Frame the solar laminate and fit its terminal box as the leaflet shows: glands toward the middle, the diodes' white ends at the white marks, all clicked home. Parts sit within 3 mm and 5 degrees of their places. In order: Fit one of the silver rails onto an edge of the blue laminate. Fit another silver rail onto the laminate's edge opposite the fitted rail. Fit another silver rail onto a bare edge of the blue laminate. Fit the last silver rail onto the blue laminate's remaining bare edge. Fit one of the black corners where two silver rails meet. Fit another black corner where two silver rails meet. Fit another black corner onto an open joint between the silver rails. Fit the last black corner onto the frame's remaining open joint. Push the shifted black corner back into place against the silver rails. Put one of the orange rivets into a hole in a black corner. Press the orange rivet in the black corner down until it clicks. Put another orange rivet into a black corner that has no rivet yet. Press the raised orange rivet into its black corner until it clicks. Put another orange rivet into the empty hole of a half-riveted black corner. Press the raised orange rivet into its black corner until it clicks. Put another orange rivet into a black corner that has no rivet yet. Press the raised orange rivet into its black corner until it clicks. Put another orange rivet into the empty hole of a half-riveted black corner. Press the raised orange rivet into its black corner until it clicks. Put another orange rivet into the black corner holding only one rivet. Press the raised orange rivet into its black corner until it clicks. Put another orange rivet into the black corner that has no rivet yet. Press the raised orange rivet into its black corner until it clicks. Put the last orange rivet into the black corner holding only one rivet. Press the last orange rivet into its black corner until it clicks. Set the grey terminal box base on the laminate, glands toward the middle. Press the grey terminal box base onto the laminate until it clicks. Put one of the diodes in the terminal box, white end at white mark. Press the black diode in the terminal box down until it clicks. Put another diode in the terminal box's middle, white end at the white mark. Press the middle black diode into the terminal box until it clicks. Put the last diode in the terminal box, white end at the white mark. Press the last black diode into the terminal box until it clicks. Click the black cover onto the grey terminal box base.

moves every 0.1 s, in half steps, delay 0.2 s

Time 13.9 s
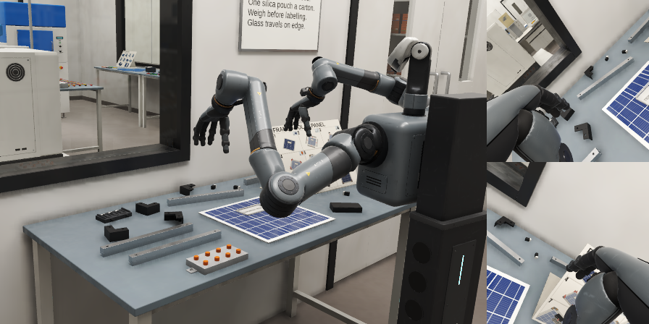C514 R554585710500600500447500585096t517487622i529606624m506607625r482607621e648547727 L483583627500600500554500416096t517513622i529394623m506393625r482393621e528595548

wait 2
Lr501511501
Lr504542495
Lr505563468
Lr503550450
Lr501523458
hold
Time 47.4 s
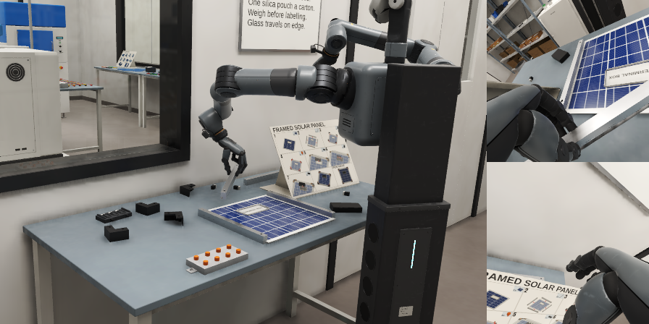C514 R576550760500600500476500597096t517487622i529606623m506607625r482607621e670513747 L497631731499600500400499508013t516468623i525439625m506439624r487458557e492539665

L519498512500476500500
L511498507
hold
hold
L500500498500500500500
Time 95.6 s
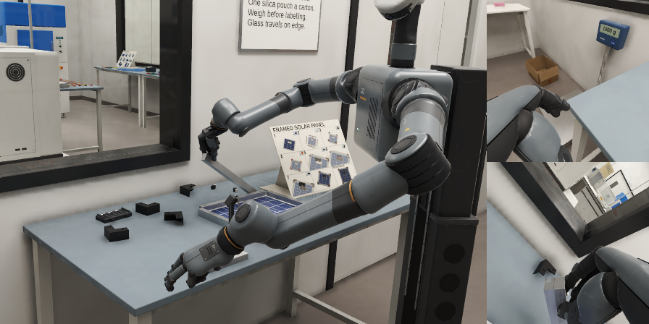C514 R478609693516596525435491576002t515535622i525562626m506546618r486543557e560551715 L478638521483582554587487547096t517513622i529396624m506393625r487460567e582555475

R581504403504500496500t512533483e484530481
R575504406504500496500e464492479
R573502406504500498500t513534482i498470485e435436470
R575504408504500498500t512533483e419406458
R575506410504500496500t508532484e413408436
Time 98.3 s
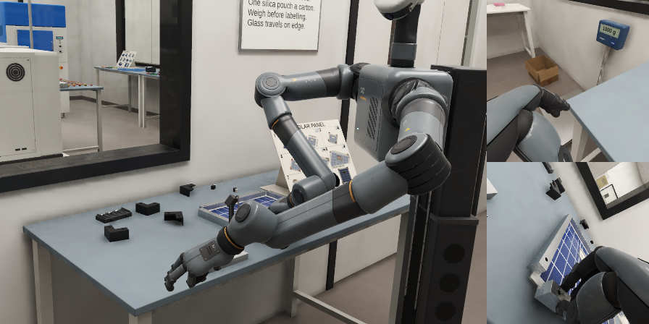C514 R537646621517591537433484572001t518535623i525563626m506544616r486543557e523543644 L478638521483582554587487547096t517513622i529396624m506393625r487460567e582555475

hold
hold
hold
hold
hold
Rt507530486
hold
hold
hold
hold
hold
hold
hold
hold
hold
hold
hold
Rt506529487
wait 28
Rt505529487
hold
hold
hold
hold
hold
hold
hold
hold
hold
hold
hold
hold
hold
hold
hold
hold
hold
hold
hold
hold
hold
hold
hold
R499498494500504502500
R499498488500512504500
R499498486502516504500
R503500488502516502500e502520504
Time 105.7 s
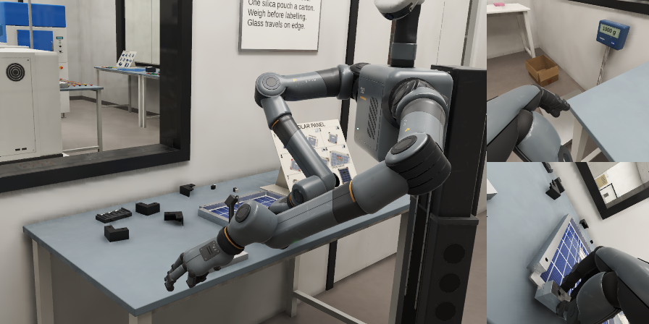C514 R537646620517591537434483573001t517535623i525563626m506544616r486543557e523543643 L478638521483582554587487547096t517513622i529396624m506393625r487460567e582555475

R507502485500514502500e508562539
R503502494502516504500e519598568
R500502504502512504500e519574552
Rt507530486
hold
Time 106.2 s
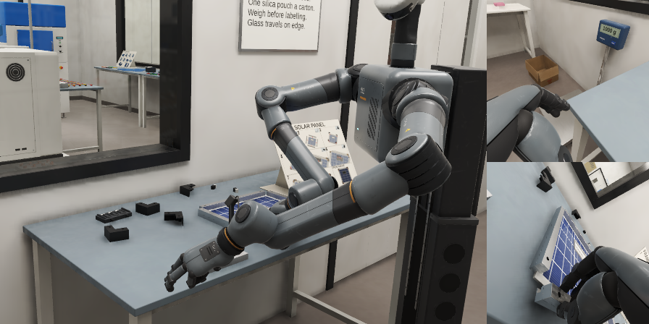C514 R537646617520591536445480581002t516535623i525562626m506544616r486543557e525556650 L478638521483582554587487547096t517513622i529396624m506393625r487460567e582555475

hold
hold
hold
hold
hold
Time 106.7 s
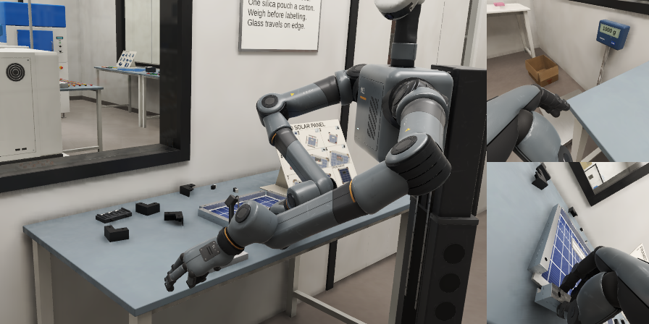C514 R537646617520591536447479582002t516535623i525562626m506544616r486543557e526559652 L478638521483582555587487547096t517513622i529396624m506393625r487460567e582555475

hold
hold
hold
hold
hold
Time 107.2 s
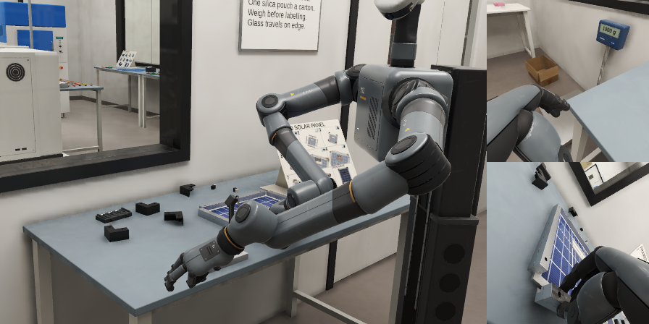C514 R537646617520591536447479582002t516535623i525562626m506544616r486543557e526559652 L478638521483582554587487547096t517513622i529396624m506393625r487460567e582555475

hold
hold
hold
hold
hold
hold
hold
hold
Rt508530486
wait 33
Rt509531486
hold
hold
hold
hold
hold
hold
hold
R507502491504500496500
R512506483505500493500e501502468
R516508478505500493500e500498460
R518506478506500495500e502498464
R516504482504500496500e503498468
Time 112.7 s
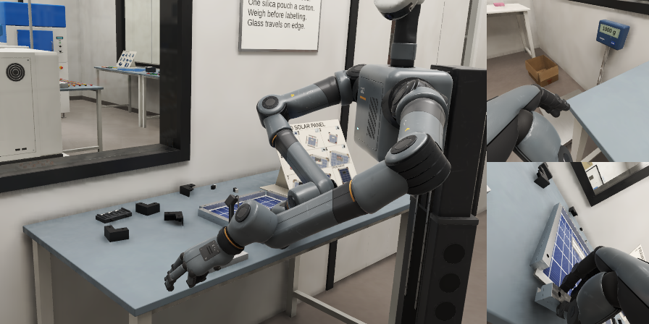C514 R539647616523590538446479582002t516535623i525562626m506544617r486543557e526560649 L478638521483582554587487547096t517513622i529396624m506393625r487460567e582555475

R513504487e503498474
R507502493e502500482
R504500498500500500500
R500500500
hold
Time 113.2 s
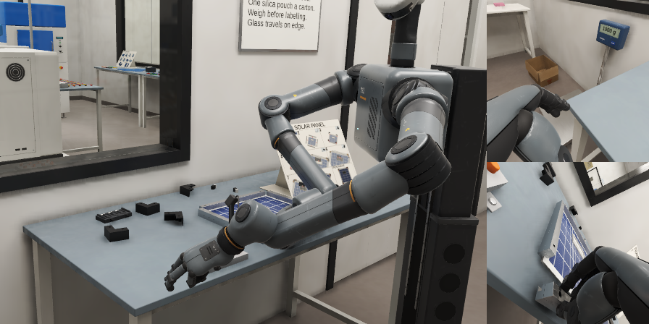C514 R542648612525588541445478581002t516535623i525562626m506544617r486543557e527559641 L478638521483582554587487547096t517513622i529396624m506393625r487460567e582555475

R500500500500502500500
hold
hold
hold
hold
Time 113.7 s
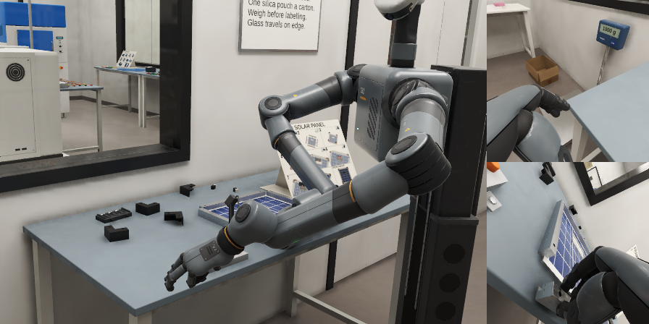C514 R543648612526587541446478581002t516535623i525562626m506544617r486543557e527559641 L478638521483582554587487547096t517513622i529396624m506393625r487460567e582555475

hold
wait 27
R498500502500498500500
R495500507500494500500
R493500509500494500500e496486496
R493502509498494500500e495484494
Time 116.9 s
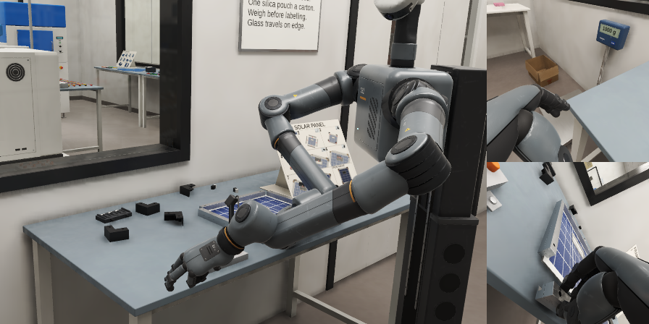C514 R542648612526587541445478581002t517535623i525562626m506544617r486543557e527559641 L478638521483582554587487547096t517513622i529396624m506393625r487460567e582555475

R495502509498494500500e496486496
R493500509500494500500e496488498
R493500509500494502500e498490496
R493502511500494502500e498488498
R493502511500496500500e498490498
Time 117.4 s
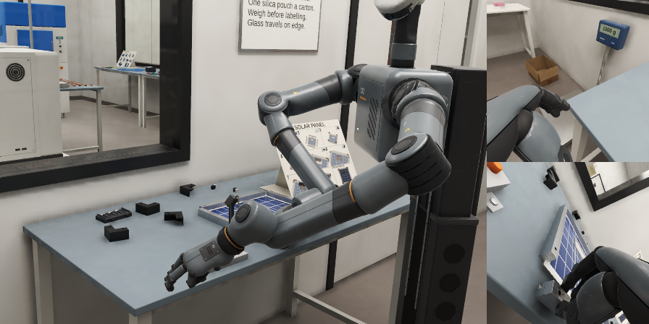C514 R541649614523588542441478578002t518535623i525562626m506544617r486543557e526556641 L478638521483582554587487547096t517513622i529396624m506393625r487460567e582556475

R493500509500496500500
R493500509500496500500
R493502511500494500500t506531486
R493502511
R493500509500496500500
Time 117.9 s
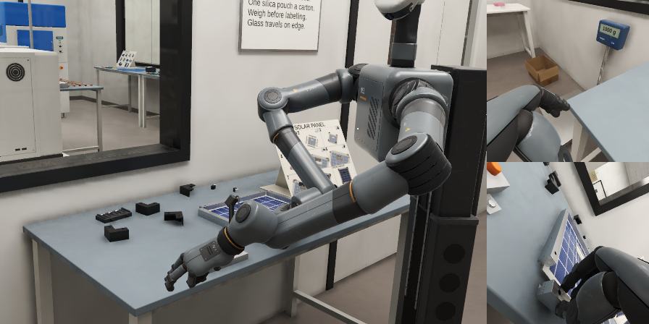C514 R539649616521588543438478575002t518535623i525562626m506544617r486543557e525553641 L478638521483582554587487547096t517513622i529396624m506393625r487460567e582555475

R493500509500496500500
R493502511500496502500
R493502511
R493500511
R491502511500498500500
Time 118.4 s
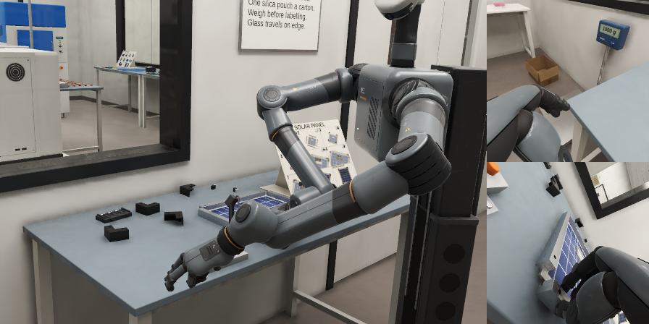C514 R537649619520588544435478573002t518535623i525562626m506544616r486543557e525552643 L478638521483582554587487547096t517513622i529396624m506393625r487460567e582555475

R493502509
R497502506t504530486
R498502504
hold
hold
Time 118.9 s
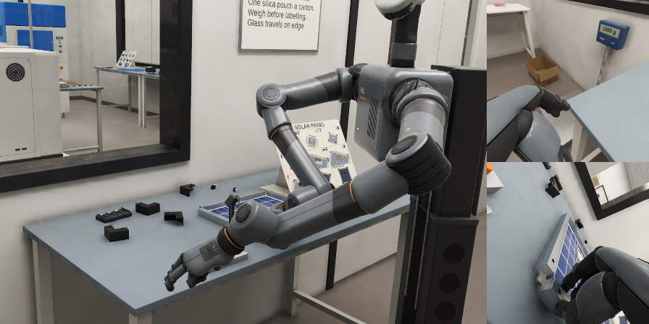C514 R535649621520588544435478573002t519535623i525563626m506544616r486543557e524551644 L478638521483582554587487547096t517513622i529396624m506393625r487460567e582555475

hold
hold
hold
hold
hold
hold
Rt503530486
hold
hold
hold
hold
hold
hold
hold
hold
hold
hold
hold
hold
hold
hold
hold
Rt502530486i497467483
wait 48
Rt502523491i498474489
R498502502t500508498i499491497
Rt500499500i500501500m500501500
R500502504t500499500i500501500m500502500
Rt500499500i500502500m500503501
R500500502t500499500i500502500m500503501
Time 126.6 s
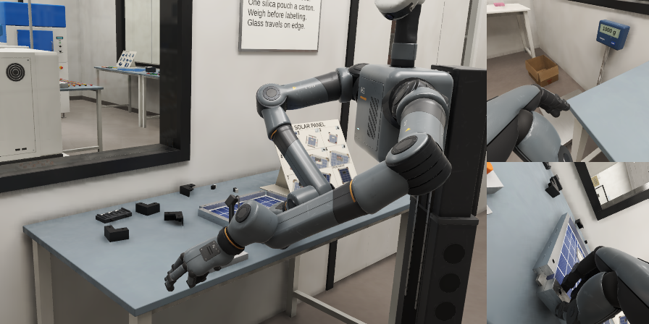C514 R535649621520588544435478573004t517533623i525564626m506544616r486543557e524551644 L478638521483582554587487547096t517513622i529396624m506393625r487460567e582555475

Rt500496499i500505499m500510503r500499501
R500496502t500489500i501507499m500523507r500499505
R498482502t500484500i501511499m500533507r500499505
R494464503498498500500t500488501m500526505r500499505e492456497
R485448508496490500500m500511502r500499505e489430495
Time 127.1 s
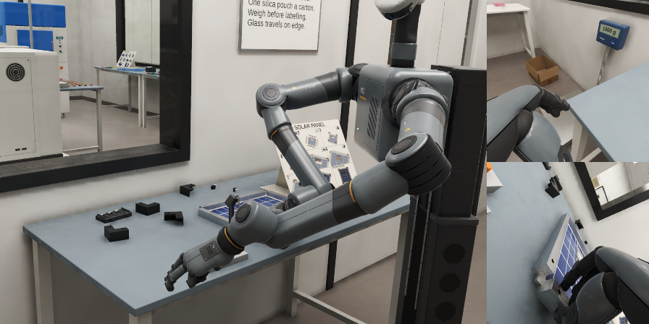C514 R535649621519588544435478572018t517527623i526569625m506555619r487542558e524551644 L478638521483582554587487547096t517513622i529396624m506393625r487460567e582555475

R467436513494482503500t500499500m500501501r500499504e489416515
R442442522490476503500r500499503e494418539
R419454532486470503500e499430566
R403468540484464504500e506442582
R396478543482460504500e515464607
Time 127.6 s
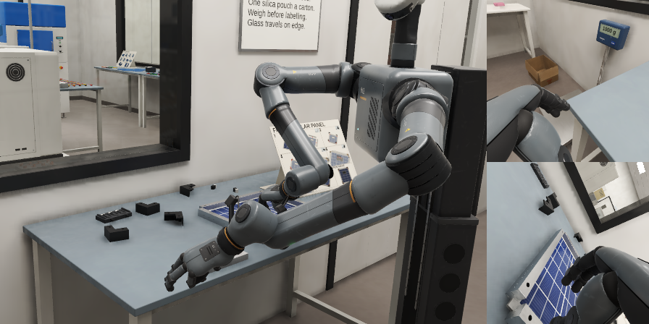C514 R527636624513590542427480565045t517516623i526578625m506578625r487541566e522533648 L478638521483582555587487547096t517513622i529396624m506393625r487460567e582555475

R394486541480456502500e527492634
R392492541478456500500e543510644
R392498545478456498500e553514631
R390502545478454498500e557510609
R388506543480454496500e553512585
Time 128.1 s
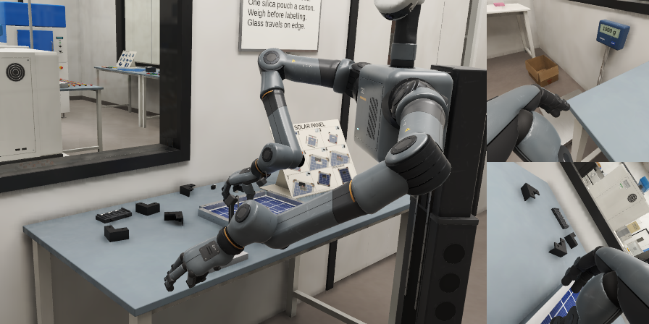C514 R499630634499596527408488537045t517516623i526578625m506578625r487540566e527526679 L478638521483582554587487547096t517513622i529396624m506393625r487460567e582555475

R388508543479456494500
R386512544481460494500
R392518541483464494500
R407530533485470493500
R428540525489478495500
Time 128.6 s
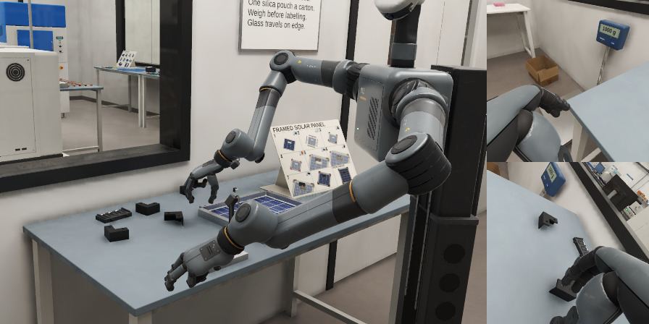C514 R469632645497600509400497498045t517516623i526578625m506578625r487540566e538528698 L478637521483582554587487547096t517513622i529396624m506393625r487460567e582555475

R459542514494486497500
R482538506496492498500
R494522501
hold
hold
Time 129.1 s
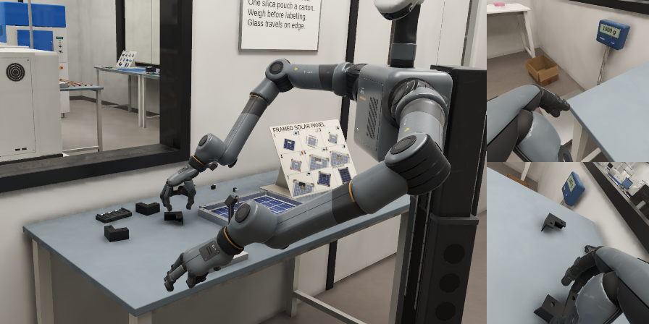C514 R454641650501600501402501479045t517516623i526578625m506578625r487540566e535536694 L478638521483582554587487547096t517513622i529396624m506393625r487460567e582555475

hold
hold
hold
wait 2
R504506498500502500500t500505500i499494500m500495500e496504496
R506514497e498512498
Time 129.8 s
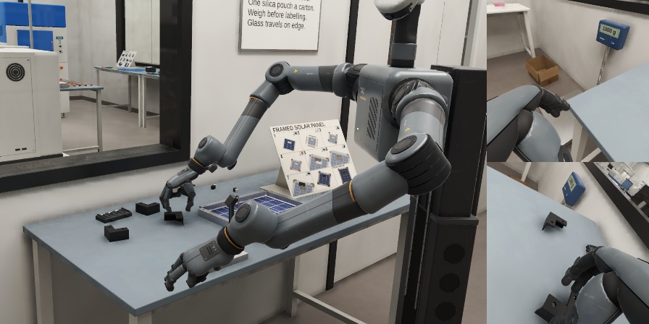C514 R453642650500600500402500479045t517516623i526578625m506578625r487540566e535537694 L478638521483582554587487547096t517513622i529396624m506393625r487460567e582555475

R504522498i499494500m500495500e500518498
R502526500t500504500i499494500m500495500e500526498
R502522500i499494500m500495500e500522498
R500512500500502502500t500503500i499494500m500494500e500512498
R500504498t500504500i499493500m500495500
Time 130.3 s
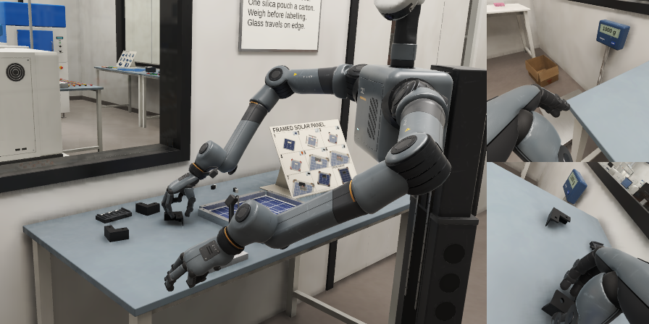C514 R454647650500600500402501480031t517522623i525569625m506571625r487540566e535540693 L478637521483582554587487547096t517513622i529396624m506393625r487460567e582555475

Rt500504500i499493500m500494500
Rt500504500i499493499m500494499
Rt500499500i500498499m500494500
Rt500502500i500497499m500499500
Rt501509498i500495499m500498499r500500499
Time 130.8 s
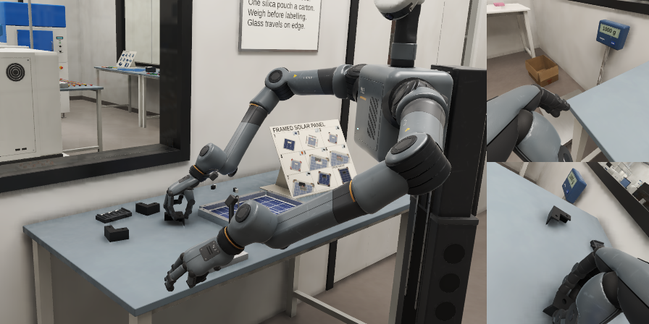C514 R454648650500600500402500481020t517525624i525561625m506562625r487540566e535542693 L478638521483582554587487547096t517513622i529396624m506393625r487460567e582555475

Rt501516496i499492498m500496497r500500497
Rt501518495i499491497m500494497
Rr500500497
Ri499489497m500493497r500500497
Rt502516496r500500497
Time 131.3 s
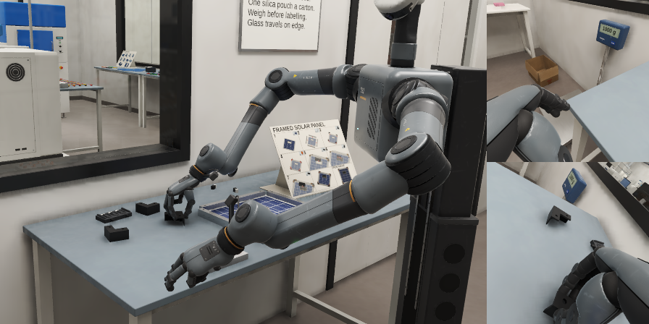C514 R454648650500600500402500481018t516526623i525560625m506562624r487540564e535542693 L478638521483582554587487547096t517513622i529396624m506393625r487460567e582555475

Rr500500497
hold
Rt503517496i499490496r500501497
hold
R500498500
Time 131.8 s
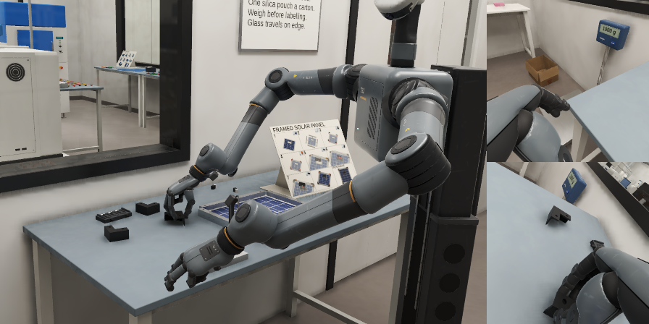C514 R454648650500600500402500481018t516526623i525560626m506562624r487540559e535542693 L478638521483582554587487547096t517513622i529396624m506393625r487460567e582555475

R502484500r500501499
R504468502
R514458501
R526458501
R536456502
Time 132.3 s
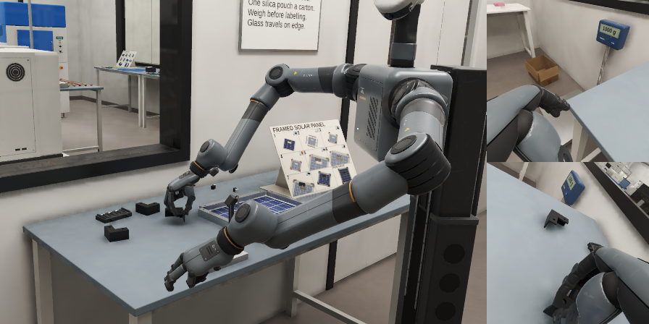C514 R455644650499600500402499481018t517526624i525560625m506561624r487542557e535539694 L478638521483582554587487547096t517513622i529396624m506393625r487460567e582555475

R543456504
R542470502
R536484500
R522494500
Re500490498
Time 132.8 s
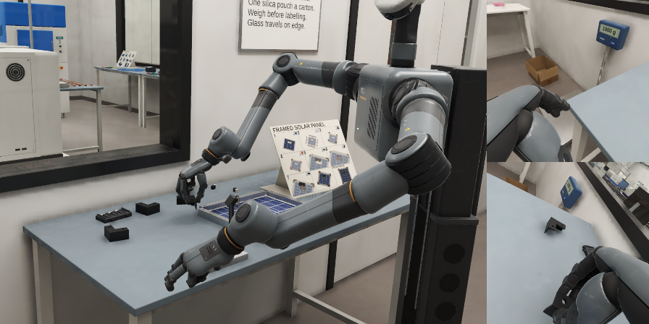C514 R465634650499600500402499481018t517526624i525560625m506561624r487542557e541530701 L478637521483582555587487547096t517513622i529396624m506393625r487460567e582555475

hold
hold
hold
hold
B503500496
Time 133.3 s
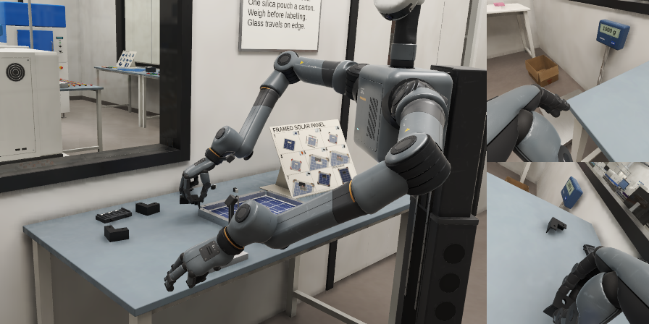C514 R467633650499600500402500481018t517526624i525560625m506561624r487542557e542528702 L478638521483582554587487547096t517513622i529396624m506393625r487460567e582555475

B514500484
B528499466
R492506501500500498500 L492506501 B541497443
R491510507 L487506507 B551495427
B556494424
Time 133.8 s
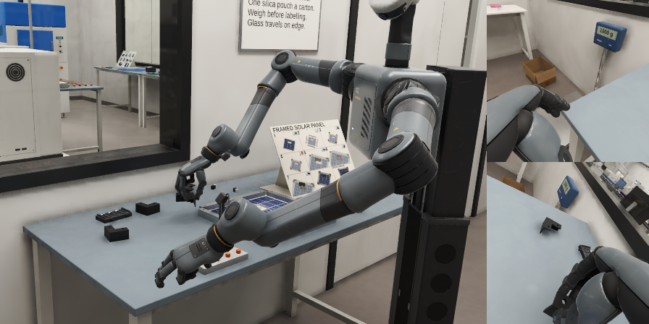C514 R462632655499600501401499484018t517526624i525560625m506561624r487542557e538528703 L468637525485582555589487544096t517513622i529396624m506393625r487460566e574555475

B556494427
R504498502 B552494435
B545495446
B532496463
R502496496 B517497482
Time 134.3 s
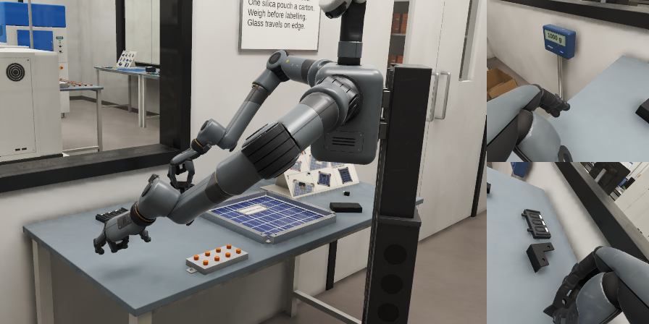C514 R450634694500600500400500509018t517526624i525560625m506561624r487542557e537528721 L425638567499582557597486521096t517513622i529396624m506393625r487460567e517556491

L508496495
L509494491
R505492493
hold
hold
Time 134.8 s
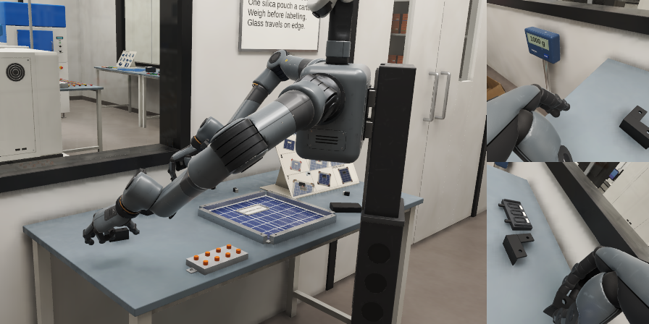C514 R450633701500600500401500514018t517526624i525560625m506561624r487542557e537528726 L418637576502582557598487516096t517513622i529396624m506393625r487460567e501555498

hold
hold
hold
hold
B500500500
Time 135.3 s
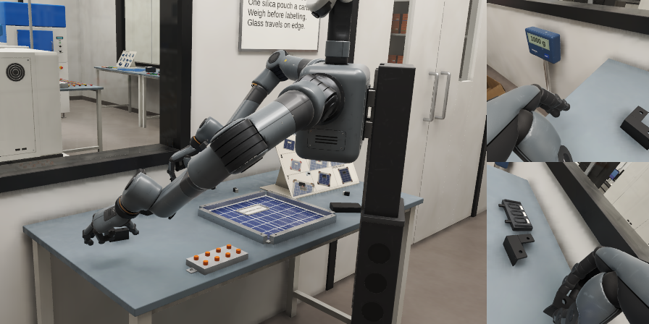C514 R449633701500600500401500514018t517526624i525560625m506561624r487542557e537528726 L417638576502582557598487516096t517513622i529396624m506393625r487460567e501556498

hold
hold
Rm500494498r500501499
hold
R502500498500498500500
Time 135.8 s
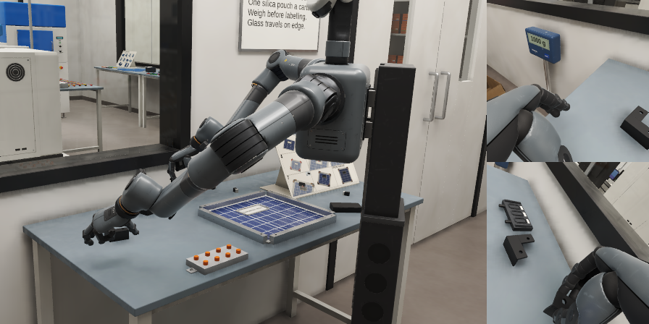C514 R449633701500600500401500514018t517526624i525560625m506561624r487542557e537528726 L417638576502582557598487516096t517513622i529396624m506393625r487460567e501556498

R509500489500490500500
R520500478500480500500
R533500465500466500500
R541500452500452500500
R547502447500440500500
